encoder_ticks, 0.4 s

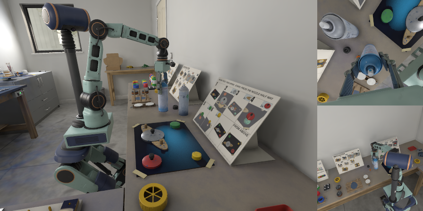R joints -41 9 -31 100 5 73 47, 443 101 997, -1 1 -100, -62 -78 0, 65. Torso joints 221. Base. Camera 254 -898 1256, 15 93 -34, 99 -17 -3
1583,2147,1699,3181,2108,2882,2588,65,221,0,0,2048

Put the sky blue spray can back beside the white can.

1679,2210,1695,3137,2143,2872,2314,54,221,0,0,2048
